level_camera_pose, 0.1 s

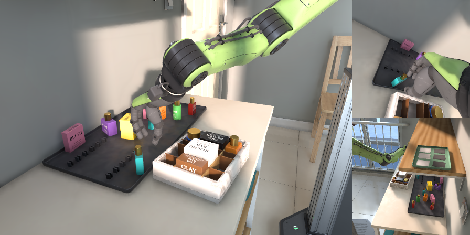R -70 294 544, -1 100 6, -73 -5 68, 29, tips 15 25 124, 24 68 125, 6 69 125, -10 40 66. Base. Camera 1189, -1 41 91, 100 1 0
R482574386499600506427495568029t500500500i500500500m500500500r500500500 B500500500

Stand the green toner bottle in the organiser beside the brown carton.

R482574386498600506427495568026t500499500i500501500m500500501r500500501 B496500498
